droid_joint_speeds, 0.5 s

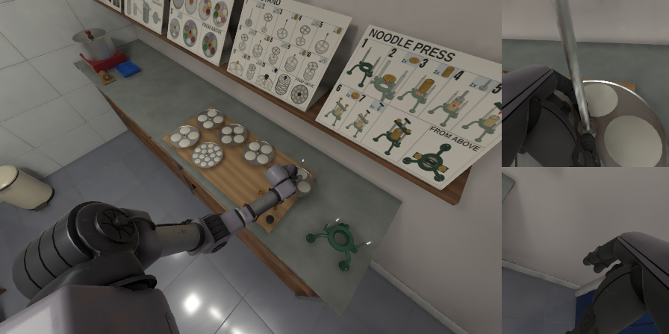R joints 21 3 116 -7 -100 0, 523 -318 283, 0 -13 -99, 99 -11 1, 96, tips 15 -12 123, 26 105 124, 5 106 125, -16 106 122, -40 102 103. L joints 19 4 66 -7 -46 59, 625 315 43, 28 -36 -89, -69 -72 7, 7, tips 16 -30 108, 22 -60 110, 5 -45 63, -12 -43 55, -28 -41 51. Torso joints 550. Base. Head 56 57. Camera 199 58 850, 30 46 -84, 83 -55 0

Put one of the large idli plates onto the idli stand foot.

[0.00, 0.00, 0.00, 0.00, 0.00, 0.00, 0.00, 0.000, 0.000, 0.000, 0.000, 0.000, 0.000, 0.000, 0.000, 0.000, 0.000, 0.000, 0.000, 0.000, 0.000, 0.000, 0.00, 0.00, -0.01, 0.00, 0.00, 0.00, 0.78, -0.002, 0.033, 0.006, 0.004, -0.036, 0.006, 0.000, 0.001, 0.014, 0.000, 0.006, 0.012, 0.001, 0.003, 0.010, 0.000, 0.000, 0.000, 0.000, 0.00, 0.00]
